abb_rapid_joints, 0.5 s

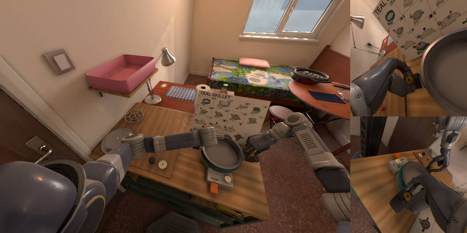R joints 39 67 -65 47 91 -103 -107, 522 -271 109, 0 0 -100, -40 91 0, 30, tips 15 25 124, 24 69 125, 6 71 125, -10 40 66, -21 39 59. L joints 9 53 -75 87 14 -97 77, 516 13 104, -1 6 -100, -97 -26 -1, 28, tips 15 -23 125, 24 -65 125, 6 -65 126, -10 -42 56, -22 -42 51. Torso joints 609. Base. Camera 113 23 674, 69 21 -69, 30 -96 0
T_ROB_R: MoveAbsJ [39.1,66.5,-64.6,47.1,91.0,-103.5,-107.0], vmax, fine, tool0;
T_ROB_R: g_MoveTo 30.4;
T_ROB_R: Set_thumb [15.3,24.5,124.4];
T_ROB_R: Set_index [23.7,69.4,125.2];
T_ROB_R: Set_middle [6.1,70.5,124.9];
T_ROB_R: Set_ring [-9.8,40.5,65.6];
T_ROB_R: Set_little [-21.0,39.3,59.3];
T_ROB_L: MoveAbsJ [9.0,53.5,-74.8,86.9,13.8,-97.3,76.9], vmax, fine, tool0;
T_ROB_L: g_MoveTo 27.7;
T_ROB_L: Set_thumb [15.1,-22.7,124.9];
T_ROB_L: Set_index [23.7,-65.5,125.3];
T_ROB_L: Set_middle [6.2,-65.4,125.5];
T_ROB_L: Set_ring [-9.6,-42.0,56.3];
T_ROB_L: Set_little [-22.0,-41.7,50.6];
Set_torso [609.2];
Set_base [0.0,0.0,0.0];

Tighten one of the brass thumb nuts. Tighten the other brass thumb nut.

T_ROB_R: MoveAbsJ [39.0,66.2,-64.7,46.9,90.8,-103.2,-107.3], vmax, fine, tool0;
T_ROB_R: g_MoveTo 31.9;
T_ROB_R: Set_thumb [15.4,22.9,124.8];
T_ROB_R: Set_index [23.6,69.5,125.4];
T_ROB_R: Set_middle [6.1,70.3,125.1];
T_ROB_R: Set_ring [-9.8,40.6,65.9];
T_ROB_R: Set_little [-20.6,39.4,59.6];
T_ROB_L: MoveAbsJ [3.3,52.3,-69.0,82.4,11.1,-104.5,89.8], vmax, fine, tool0;
T_ROB_L: g_MoveTo 32.8;
T_ROB_L: Set_thumb [15.1,-22.3,124.9];
T_ROB_L: Set_index [23.6,-69.3,125.3];
T_ROB_L: Set_middle [6.2,-70.8,125.5];
T_ROB_L: Set_ring [-9.6,-40.6,62.7];
T_ROB_L: Set_little [-20.7,-38.6,59.2];
Set_base [-0.1,0.0,0.0];
